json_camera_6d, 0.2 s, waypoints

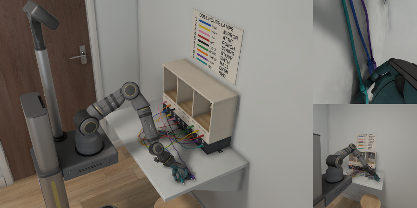R 131 390 1598, 18 98 -4, 95 -17 26, 2, tips 15 28 90, 15 49 91, 5 37 59. Base. Camera 1189, 0 -84 -54
{"arm": {"position": [0.131, 0.390, 1.598], "rotation": [-0.253, 0.084, 0.964, 0.950, -0.168, 0.264], "gripper": 0.002, "thumb": [0.015, 0.028, 0.090], "index": [0.015, 0.049, 0.091], "middle": [0.005, 0.037, 0.059]}, "base": [0.000, 0.000, 0.000]}

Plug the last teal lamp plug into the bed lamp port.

{"arm": {"position": [0.134, 0.356, 1.590], "rotation": [-0.322, 0.085, 0.943, 0.921, -0.202, 0.333], "gripper": 0.000, "thumb": [0.016, 0.041, 0.083], "index": [0.018, 0.037, 0.084], "middle": [0.005, 0.037, 0.056]}, "base": [0.000, 0.000, 0.000]}
